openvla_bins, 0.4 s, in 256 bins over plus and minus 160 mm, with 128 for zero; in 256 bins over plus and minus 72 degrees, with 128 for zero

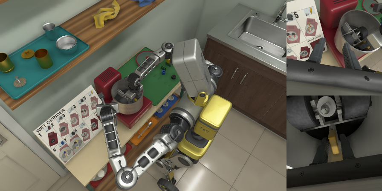R -52 30 1404, 0 58 82, 64 -63 44, 26. L -195 43 1220, -13 -25 96, 98 -14 10, 40. Base. Camera 1348, 0 -57 -82

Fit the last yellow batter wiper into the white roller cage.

128 119 115 128 128 128 60 128 128 128 128 128 128 93 128 128 128
